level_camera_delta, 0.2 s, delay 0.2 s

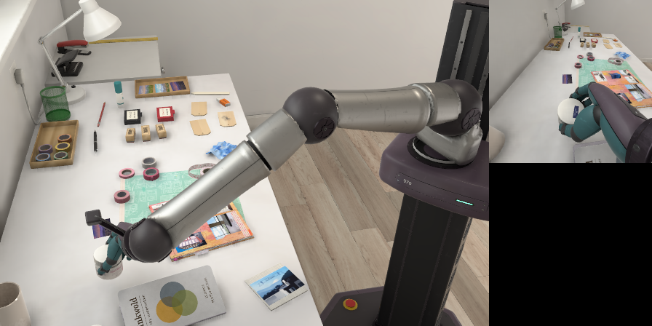R -289 778 785, -57 82 1, 2 0 100, 42, tips 17 18 124, 21 74 125, 4 76 125, -13 71 122, -27 70 109. Camera 870, 0 56 83, 100 0 0

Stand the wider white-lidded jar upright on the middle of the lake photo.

R548477590498522495485t500542484i499477494m501484496r500494499l500500500
